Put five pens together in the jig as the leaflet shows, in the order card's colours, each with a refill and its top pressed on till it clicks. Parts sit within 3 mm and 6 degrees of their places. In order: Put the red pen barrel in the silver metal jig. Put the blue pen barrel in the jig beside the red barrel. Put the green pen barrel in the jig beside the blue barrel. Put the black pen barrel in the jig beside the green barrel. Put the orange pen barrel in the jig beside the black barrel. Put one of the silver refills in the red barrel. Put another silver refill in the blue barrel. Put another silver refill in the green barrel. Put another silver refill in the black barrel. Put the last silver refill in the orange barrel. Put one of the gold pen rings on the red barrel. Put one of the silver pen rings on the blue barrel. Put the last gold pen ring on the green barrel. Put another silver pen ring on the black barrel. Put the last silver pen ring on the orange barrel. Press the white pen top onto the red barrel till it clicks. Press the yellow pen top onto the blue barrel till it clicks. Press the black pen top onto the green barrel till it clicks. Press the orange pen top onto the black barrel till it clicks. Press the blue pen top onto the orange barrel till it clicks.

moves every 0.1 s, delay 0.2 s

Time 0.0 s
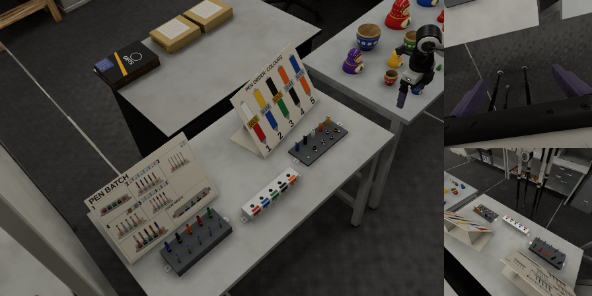C550 R627757503500600500575500566110e708724471

hold
B502502500
B507506500
B514513500
B521520500
B527526500
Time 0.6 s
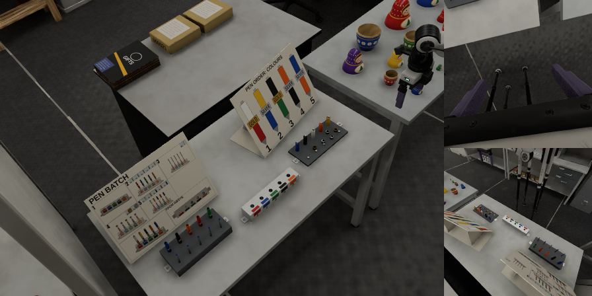C550 R624757504499600500575501566110e704724471

B533530500
B537535500
B541539500
B544541500
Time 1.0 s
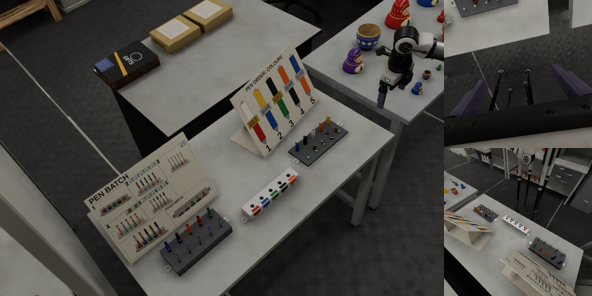C550 R606757505499600500575501566110e687724473

B546542500
B546543500
B545542500
B543540500
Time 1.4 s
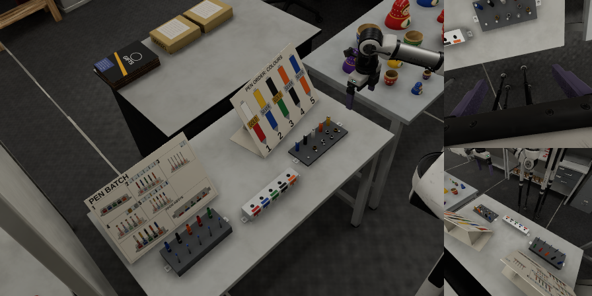C550 R580757508500600500575500566110e661724475

B540538500
B536534500
B531529500
B526524500
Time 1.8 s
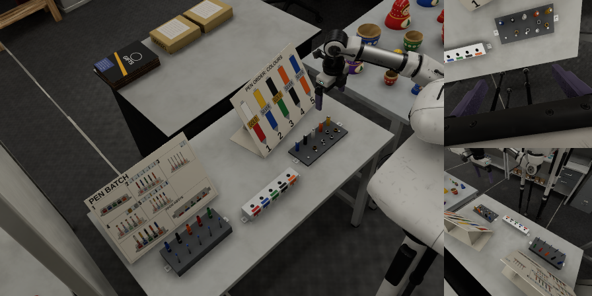C550 R557757509500600500575500566110e638724477

B520518500
B513512500
hold
hold
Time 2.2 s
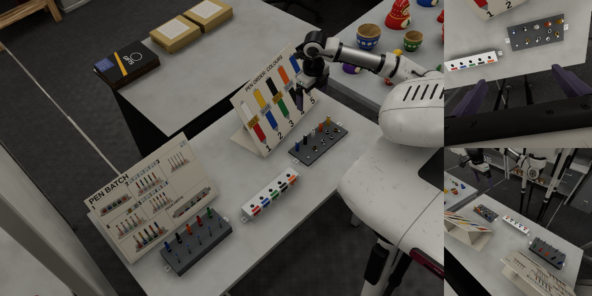C550 R545757511500600500575500566110e626724478

hold
hold
hold
hold
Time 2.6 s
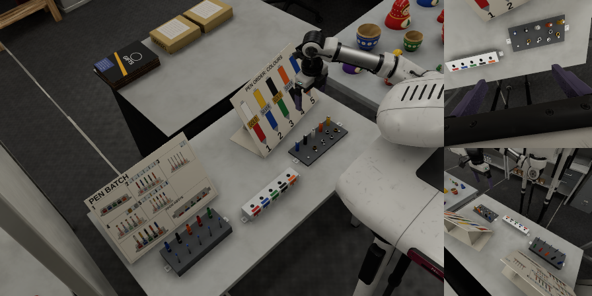C550 R545757511500600500575500566110e626724478

hold
R495494496500500500460
R487489492500500500460
R474493484500499500460
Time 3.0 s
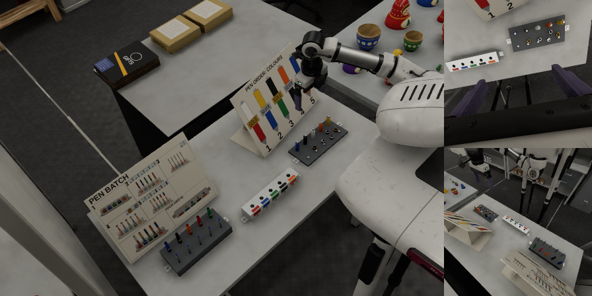C550 R544756510500600500575501566110e625723478

R463501476
R456510471500499500500
R454515470500499500460e471492514
R454518470500499500460e468492514
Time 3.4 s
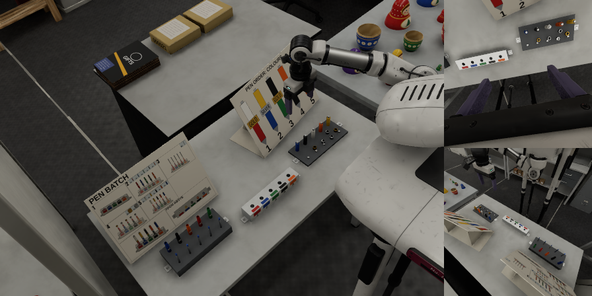C550 R531756501500600500574500567082e617720483

R454518470500499501463e465494514
R455519470500499501500e461506519
R455519470e457515522
R454519470500499500500e454510518
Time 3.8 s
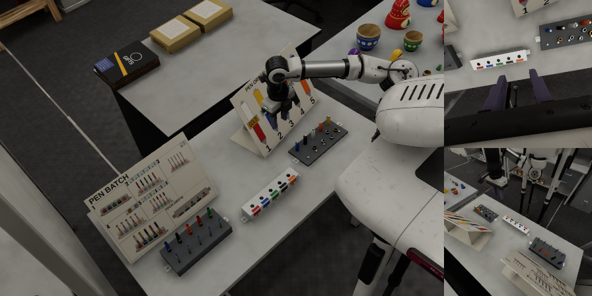C550 R510765486500600500573500568031e602718489

R454519470500498500500e453502512
R454519471e452500508
R455519471500499501500e450510509
R454519471e446518508
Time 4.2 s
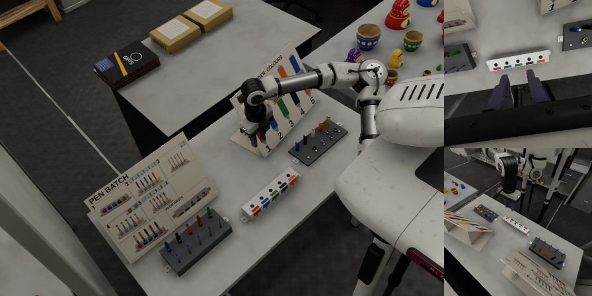C550 R494772475501600500572499570031e581720494

R454519470500499501500e446517504
R454519470e447510498
R455518470500499501500e448506493
R455519470e449507490
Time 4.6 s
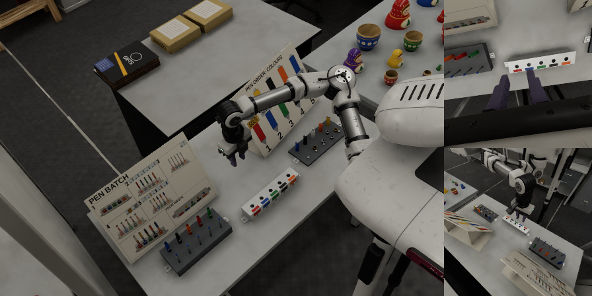C550 R475780462500600500571500570031e559726495

R455519470500499500500e449508487
R454520471500498500500e450510484
R455522471e452512482
R458528473e456516481
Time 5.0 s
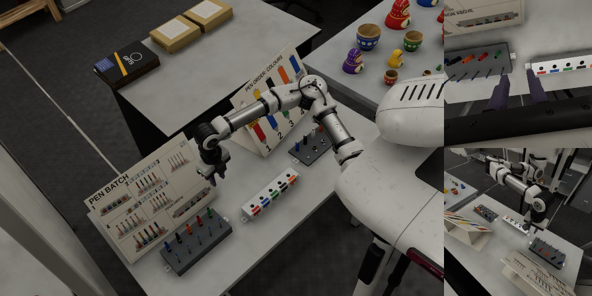C550 R456788449501600500570499571031e537730489

R461532475500499501500e460518481
R469536480
R477536486
R487531493
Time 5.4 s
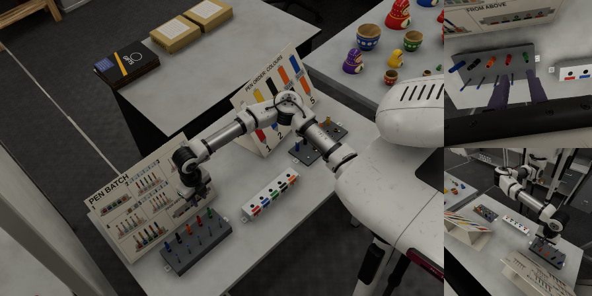C550 R440803437501600500569499572031e520737481

R495523497
R499512500
hold
hold
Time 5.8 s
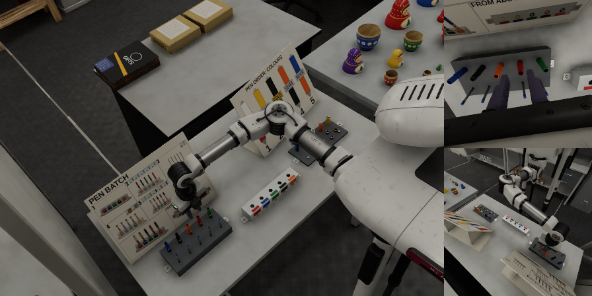C550 R438811436500600500569500572031e516742479

hold
R503509500
R506519499
R505529500
R502531500
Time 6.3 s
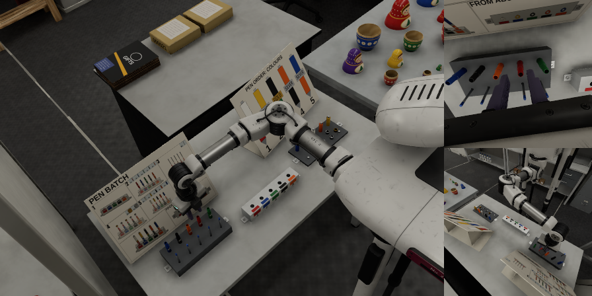C550 R439813436500600500569500573031e517744480

R500528500
R500521500
R500511500
R500504500
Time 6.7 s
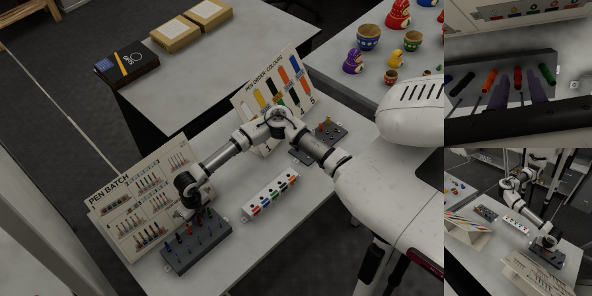C550 R439825436500600500569500573031e516749480

hold
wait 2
R500499500500500500470
hold
R500500500
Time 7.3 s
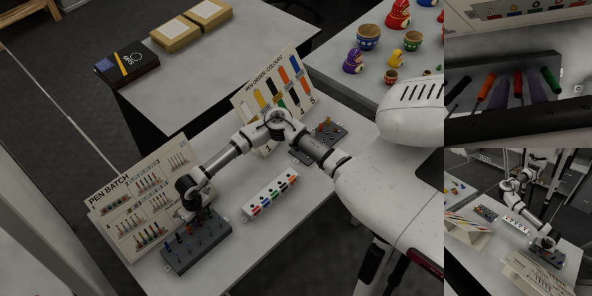C550 R439827436500600500569500573031e516750480

hold
hold
hold
R500495500
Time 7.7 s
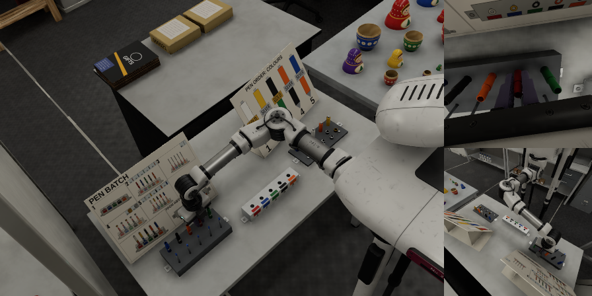C550 R439826436500600500569500573013e516750480

R500487500
R500474500
R501462500
R504454501
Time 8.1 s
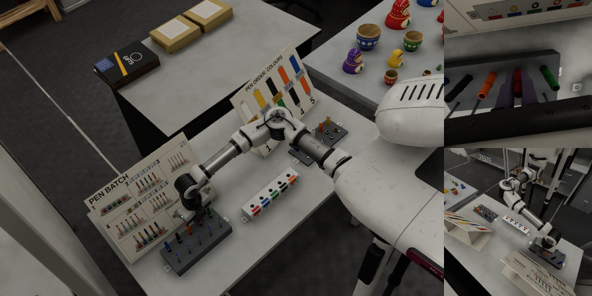C550 R439823436500600500569500572013e517747480

R510450503
R520453506
R531462509
R540476512
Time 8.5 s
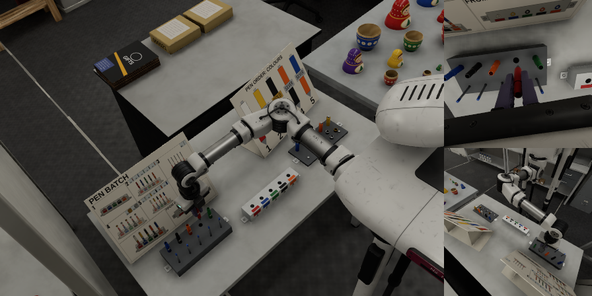C550 R442804437500600500569500572013e522737482

R548489514
R552499516
R554507516
R553513516
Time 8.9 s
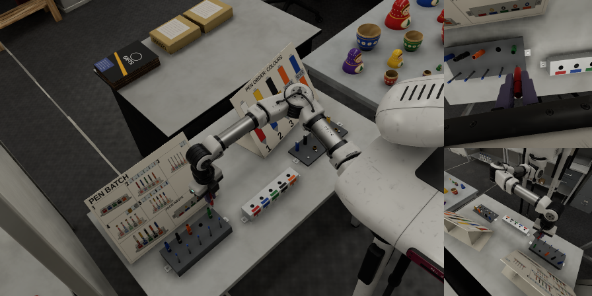C550 R459795442499600500569500573013e539732491

R551519515
R543524513
R531526509
R518524505
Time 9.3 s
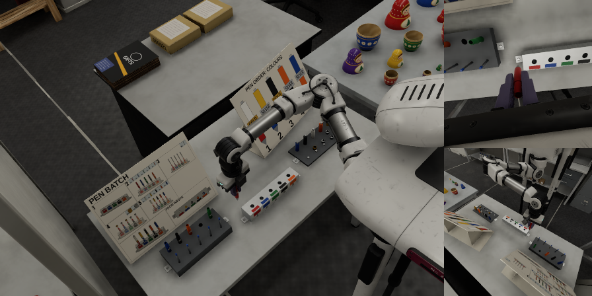C550 R481801449499600500569500572013e559734497

R509519502
R503512501
hold
R500501500
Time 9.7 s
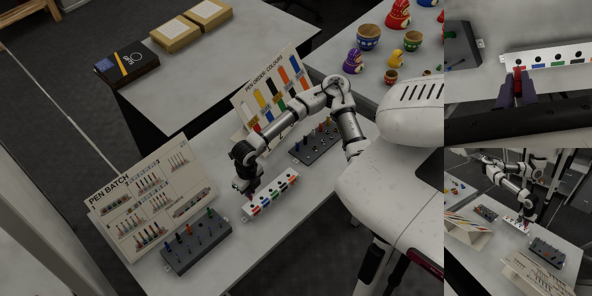C550 R488810451500600500569500573013e563738499

hold
hold
hold
R500507500
R500515500
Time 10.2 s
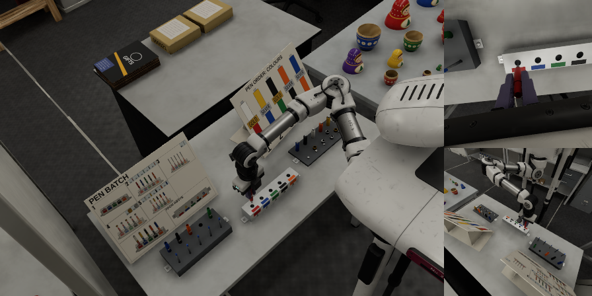C550 R488810451500600500569500572013e563738499

R500522500
R500524500
R500523500
R500522500
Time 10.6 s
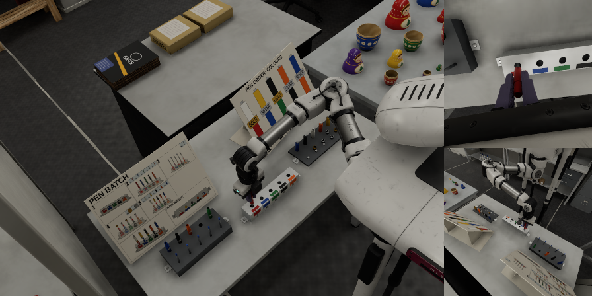C550 R488818451500600500569500573013e562742499

R500518500
R500513500
R500506500
hold
